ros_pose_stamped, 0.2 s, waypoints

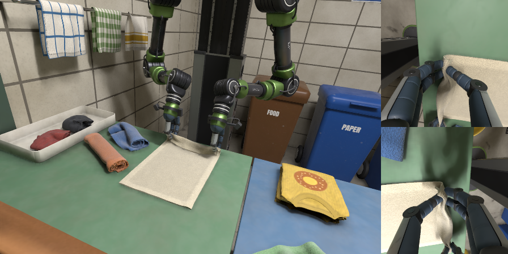R 264 -75 843, -9 0 -100, -100 0 9, 0, tips 0 -10 146, 12 8 147, -12 7 147. L 264 120 841, -9 0 -100, 100 0 -9, 3, tips 0 11 146, 12 -10 147, -12 -8 148. Base. Camera 1011 264 1273, -86 -29 -43, -36 93 8
right_pose: {position: {x: 0.2642, y: -0.0750, z: 0.8426}, orientation: {x: 0.705, y: -0.708, z: -0.034, w: 0.033}}
right_gripper: {position: 0.0002}
right_thumb: {thumb_x: 0.0000, thumb_y: -0.0100, thumb_z: 0.1461}
right_index: {index_x: 0.0115, index_y: 0.0078, index_z: 0.1473}
right_middle: {middle_x: -0.0115, middle_y: 0.0069, middle_z: 0.1474}
left_pose: {position: {x: 0.2643, y: 0.1203, z: 0.8407}, orientation: {x: -0.706, y: -0.707, z: 0.032, w: 0.032}}
left_gripper: {position: 0.0030}
left_thumb: {thumb_x: 0.0000, thumb_y: 0.0111, thumb_z: 0.1457}
left_index: {index_x: 0.0115, index_y: -0.0097, index_z: 0.1473}
left_middle: {middle_x: -0.0115, middle_y: -0.0084, middle_z: 0.1476}
base: {forward: 0.0000, left: 0.0000, turn_left: 0.000}

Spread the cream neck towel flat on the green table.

right_pose: {position: {x: 0.2674, y: -0.0761, z: 0.8416}, orientation: {x: 0.700, y: -0.704, z: -0.083, w: 0.084}}
right_gripper: {position: 0.0000}
right_thumb: {thumb_x: 0.0000, thumb_y: 0.0029, thumb_z: 0.1406}
right_index: {index_x: 0.0115, index_y: -0.0030, index_z: 0.1432}
right_middle: {middle_x: -0.0115, middle_y: -0.0031, middle_z: 0.1430}
left_pose: {position: {x: 0.2672, y: 0.1209, z: 0.8395}, orientation: {x: -0.702, y: -0.702, z: 0.083, w: 0.084}}
left_gripper: {position: 0.0000}
left_thumb: {thumb_x: 0.0000, thumb_y: -0.0016, thumb_z: 0.1404}
left_index: {index_x: 0.0115, index_y: 0.0008, index_z: 0.1425}
left_middle: {middle_x: -0.0115, middle_y: 0.0025, middle_z: 0.1428}
base: {forward: 0.0002, left: 0.0000, turn_left: 0.000}
